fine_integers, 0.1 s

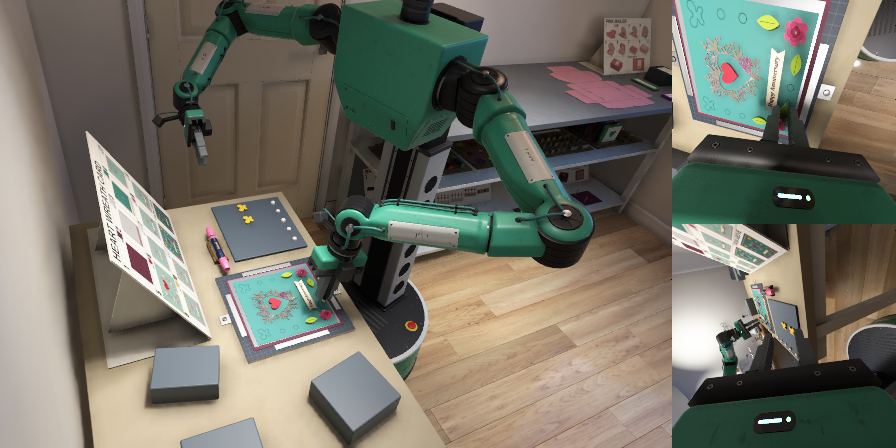R 487 -281 944, 29 85 -44, -15 -41 -90, 31. L 526 261 897, 18 -7 -98, -93 31 -19, 13. Base. Camera 1092 727 1666, -61 -50 -62, -71 69 14
48671,-28140,94448,-20011,3370,-1997,3123,52573,26077,89652,-17691,24552,-2410,1292,0,0,0

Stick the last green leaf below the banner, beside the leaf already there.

48694,-28127,94432,-20018,3371,-2009,3123,52362,26082,88284,-17542,24585,-2473,992,-1,-9,-2
